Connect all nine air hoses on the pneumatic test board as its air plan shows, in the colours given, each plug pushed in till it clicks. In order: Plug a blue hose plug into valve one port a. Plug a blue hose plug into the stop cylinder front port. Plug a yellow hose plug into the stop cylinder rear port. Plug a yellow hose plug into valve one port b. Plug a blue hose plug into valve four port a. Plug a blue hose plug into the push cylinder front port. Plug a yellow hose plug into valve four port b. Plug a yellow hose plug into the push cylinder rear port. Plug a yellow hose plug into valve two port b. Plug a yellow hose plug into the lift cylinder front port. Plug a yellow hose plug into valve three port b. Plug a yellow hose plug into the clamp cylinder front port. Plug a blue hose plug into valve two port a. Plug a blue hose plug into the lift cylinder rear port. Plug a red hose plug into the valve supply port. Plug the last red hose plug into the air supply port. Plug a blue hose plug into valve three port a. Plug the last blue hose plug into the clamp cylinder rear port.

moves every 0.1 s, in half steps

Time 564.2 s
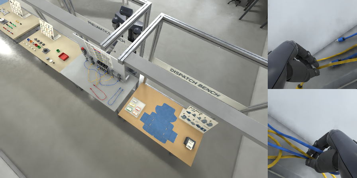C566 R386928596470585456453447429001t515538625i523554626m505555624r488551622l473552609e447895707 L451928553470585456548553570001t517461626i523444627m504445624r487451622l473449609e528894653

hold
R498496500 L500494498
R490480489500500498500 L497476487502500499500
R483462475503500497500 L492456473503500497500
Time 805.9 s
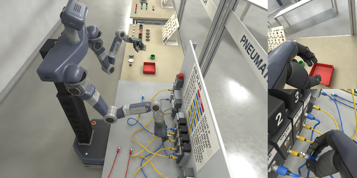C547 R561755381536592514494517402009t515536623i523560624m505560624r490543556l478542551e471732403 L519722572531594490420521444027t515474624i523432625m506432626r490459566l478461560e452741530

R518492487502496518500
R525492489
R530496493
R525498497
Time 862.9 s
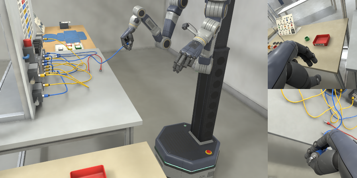C526 R493610627523597492403523496000t515542622i524548624m507549624r490543556l478542551e552609661 L550594497467594498555521581027t515474624i523432625m506432626r490459566l478461560e598613561

R503464512485522505500t501510497i497493498m499495498
R503484505t502513495i497492496m499494497
Ri498492497
Rt502514495i498492497m499494497
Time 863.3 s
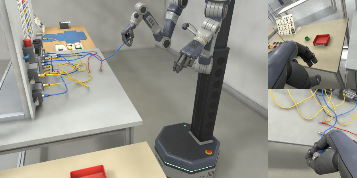C526 R493604628519596481402521507000t515542623i523548625m506549624r490543556l478542550e551609660 L550594497467594498555521581027t515474624i523432625m506432626r490459566l478461560e598613561

hold
Rt502511496i498493497m500495498
Rt502512495i498492497m500494497
hold
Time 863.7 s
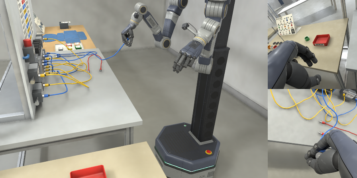C526 R493604628519596481402521507000t515542623i524547625m506548624r490543556l478542550e551609660 L550594497467594498555521581027t515474624i523432625m506432626r490459566l478461560e598613561

Rt502511496i497494498m499495498
Rt502512496
hold
Ri498493497m500495497
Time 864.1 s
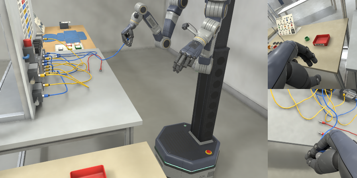C526 R493604628519596481402521507000t514542623i523547625m506548625r490543556l478542550e551609660 L550594497467594498555521581027t515474624i523432625m506432626r490459566l478461560e598613561

hold
R496504495
R479520472502500504500t502513495m499494497
R461536450502498508500
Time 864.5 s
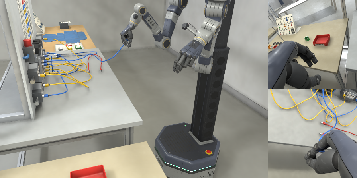C526 R490606625518597482402520507000t515541624i523546624m506548624r490543556l478542550e551609660 L550594497467594498555521581027t515474624i523432625m506432626r490459566l478461560e598613561

R453546436502498510500t502510496i498495498m499496498
R449552431502498510500t502513495i498494497m499495497
R448552429503498512500t502515494i497493497m499493497
R448552429501498513500t503518493i497491496m500492496
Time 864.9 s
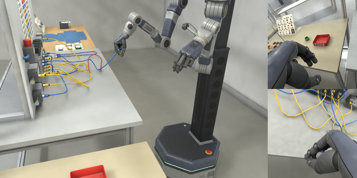C526 R480616612513598484401514505000t515542623i524547625m505548624r490543556l478542550e550607657 L550594497467594498555521581027t515474624i523432625m506432626r490459566l478461560e598613561

R449552431501498513500t503519492i496490495m500491495
R449552431501498513500t503521491i495488495m499490494
R449552431501500513500t502522490
R449556433501500511500m497490494
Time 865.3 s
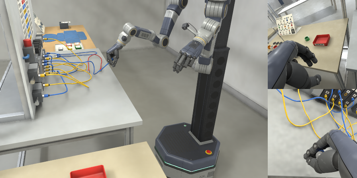C526 R467629595504599487400505504000t516544623i526546624m508547625r490543556l478542550e546603652 L550594497467594498555521581027t515474624i523432625m506432626r490459566l478461560e598613561

R452564438502498508500
R457572445501498506500
R464578450498500505500m498489494
R471578461
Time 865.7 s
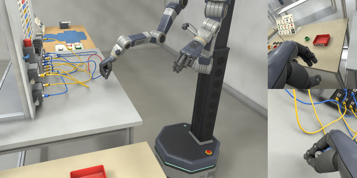C526 R457645582501599488400501503000t516544623i526546624m506547624r490543556l478542550e539595644 L550594497467594498555521581027t515474624i523432625m506432626r490459566l478461560e598613561

R479566472499500503500
R487546482
R495520494
hold
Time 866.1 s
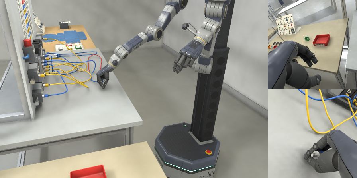C526 R453655577500599488400500503000t516545623i526546624m505546624r490543556l478542550e534586639 L550594497467594498555521581027t515474624i523432625m506432626r490459566l478461560e598613561

hold
Rt502515493i495495497m500495496l500500501
Rr500499501
Rl501500501
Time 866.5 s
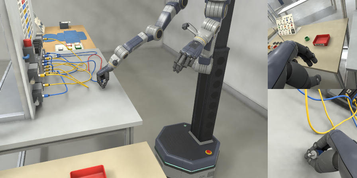C526 R453655577500599488400500503000t515545623i525548625m505547624r490543556l478542551e534587639 L550594497467594498555521581027t515474624i523432625m506432626r490459566l478461560e598613561

Rt503520491i496489495m500491495
Rr500500499
Rt503517492i498490495m501493495r500500499
Rt502500499i501502499m503506500r500499502l500500501
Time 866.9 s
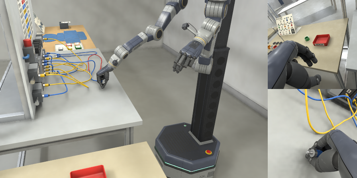C526 R453655577500599488400500503000t514548622i522551626m503546624r490543557l479542551e534587639 L550594497467594498555521581027t515474624i523432625m506432626r490459566l478461560e598613561

Rt501478502i502516501m503523502r500498506l500499503
Rt499466503i500527500m501531502r500498508l500498505
Ri500519501m500526502
Ri499515499m500514500r500500504
